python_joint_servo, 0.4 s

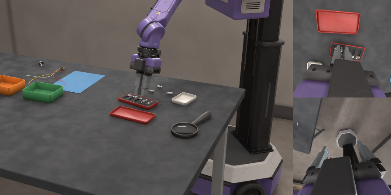R joints 142 6 62 90 116 92 -143, 422 40 309, 0 0 -100, 0 -100 0, 94. L joints 106 5 -41 60 61 -52 7, 621 520 53, 20 17 -97, 64 -77 0, 14. Torso joints 716. Camera 943 1837 628, -23 -89 -40, -97 25 0
right.servo_j([2.473, 0.104, 1.075, 1.578, 2.023, 1.600, -2.499])
right.gripper.move(0.094)
left.servo_j([1.842, 0.086, -0.711, 1.046, 1.063, -0.899, 0.128])
left.gripper.move(0.014)
torso.move(0.716)

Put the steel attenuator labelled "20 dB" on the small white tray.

right.servo_j([2.474, 0.105, 1.075, 1.579, 2.023, 1.599, -2.498])
left.servo_j([1.787, 0.101, -0.691, 1.011, 1.060, -0.864, 0.124])
